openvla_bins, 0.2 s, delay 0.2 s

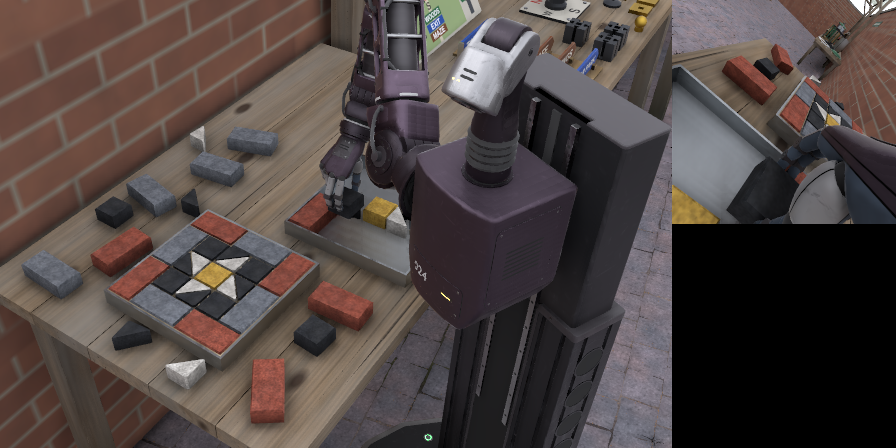R 17 -52 1483, 0 76 65, -57 53 -62, 45, tips 14 9 105, 20 67 105, 5 67 106, -9 36 47, -18 36 43. Base. Camera 1002, 0 -76 -65

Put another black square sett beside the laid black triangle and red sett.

128 129 129 128 127 128 96 128 128 128 128 128 128 128 128 128 128 128 128 128 128 128 128 128 128
